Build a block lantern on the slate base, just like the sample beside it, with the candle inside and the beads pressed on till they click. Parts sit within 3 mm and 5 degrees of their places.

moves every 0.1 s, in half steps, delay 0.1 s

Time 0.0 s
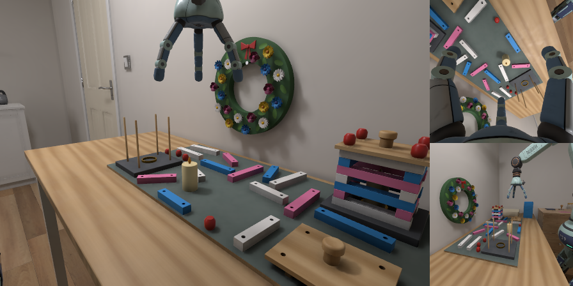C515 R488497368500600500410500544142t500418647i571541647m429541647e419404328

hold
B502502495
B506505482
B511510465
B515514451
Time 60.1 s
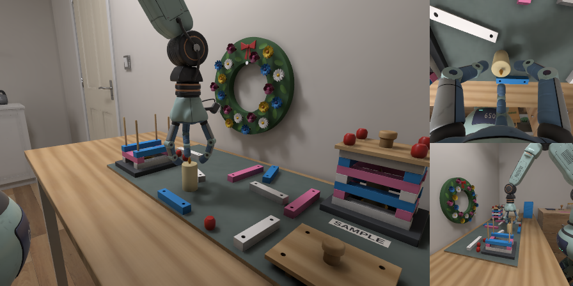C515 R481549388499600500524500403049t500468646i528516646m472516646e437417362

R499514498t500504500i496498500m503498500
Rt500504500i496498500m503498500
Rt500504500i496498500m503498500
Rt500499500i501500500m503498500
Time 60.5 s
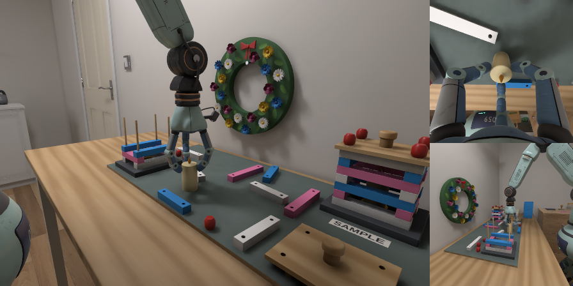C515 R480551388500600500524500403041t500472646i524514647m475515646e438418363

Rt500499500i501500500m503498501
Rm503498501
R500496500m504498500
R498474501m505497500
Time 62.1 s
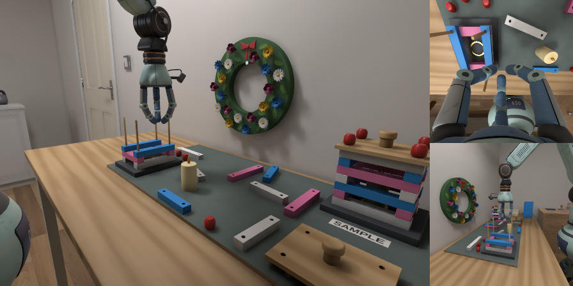C515 R453526421501600499524499403012t500484646i514508646m492505647e417409365

R449528560t500505500i496498500
R469556538503498501500t500505500i496497500
R490574515t500505500i496497500
R498566501t500505500i496497500m501499499
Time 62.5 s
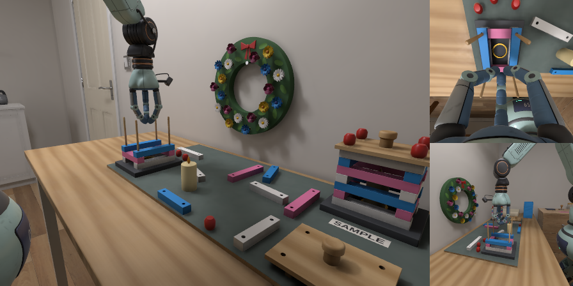C515 R444534432501600500525499403002t500489647i510506647m495503647e418414374

R499548498t500506500i495497500
R499524498t500502499i498499499m503498498
Rt500505497i494497496m507496496
Rt500505497i494497496
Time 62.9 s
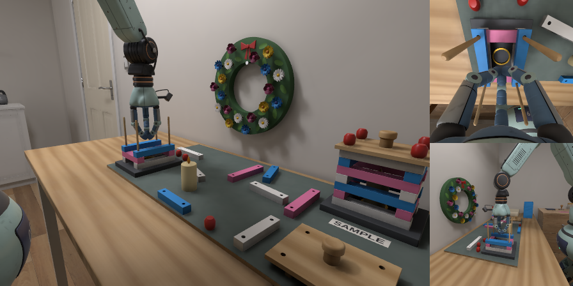C515 R443542432500600500525500403000t500492647i508504648m495504648e420416377

hold
hold
R496508497501502497500
R493518495
R493520495
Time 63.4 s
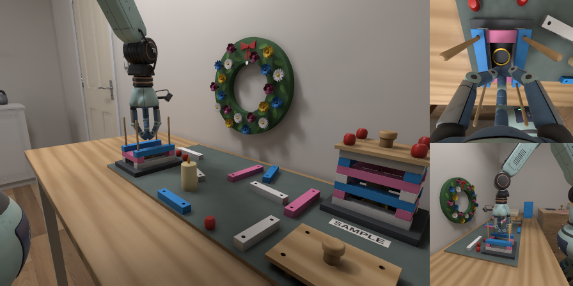C515 R443543431501600501524500403000t500493647i508504647m495504647e420417378

R497518499m506496497
R500514500t500497499i501501499m498500499
R500508500t500483500i513508500m486508500
Rt500476500i520512500m477513500
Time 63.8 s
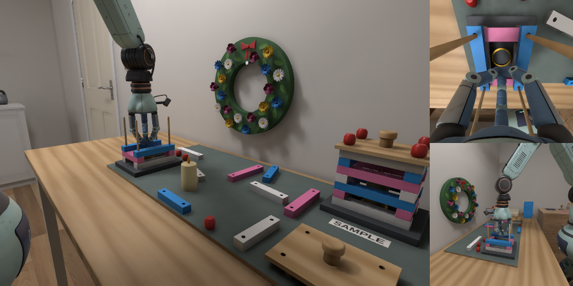C515 R442547431501600500524500403002t500491647i509504646m494504647e420418379

Rt500479500i519511500m479512500
hold
Ri505503500
Rt500499500m498501500
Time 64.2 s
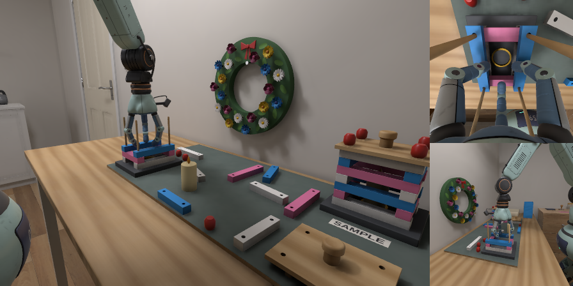C515 R442547431502600501524500403048t500467647i528516646m473516647e420418379

Rm499500500
R500496500
R500472500
R502442499
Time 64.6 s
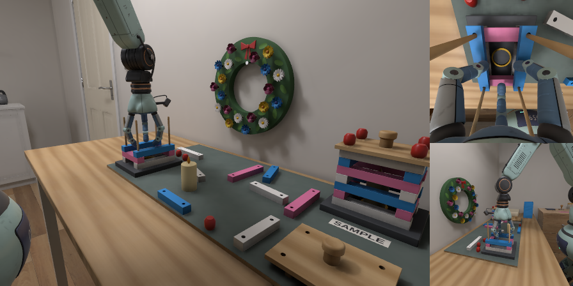C515 R442545431502600501524500403050t500467647i528516647m471517647e420417378

R507416492
R514402483
R530410467
R547430449t500499500i501501500m499500500
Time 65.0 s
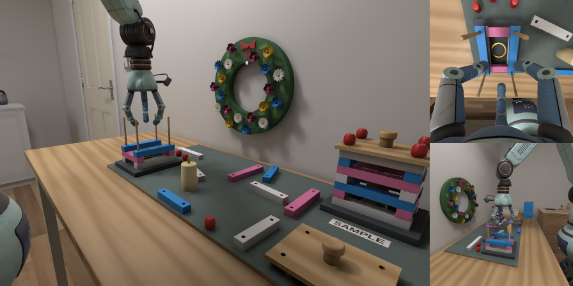C515 R446526427502600501525501403050t500467647i528516647m471517647e415409366

R563468433498500501500
R570506424
R573534425
R569548430
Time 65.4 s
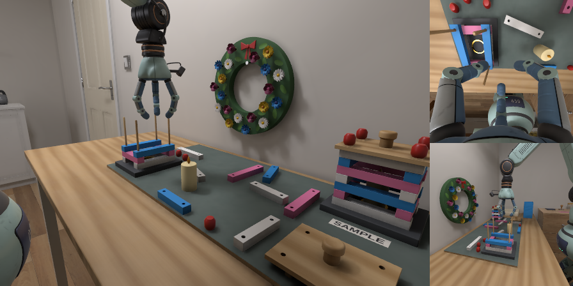C515 R460525411501600501524501403052t500466647i529517647m471517647e418407359

R565556432
R564558430498500501500
R563556433
R558552436
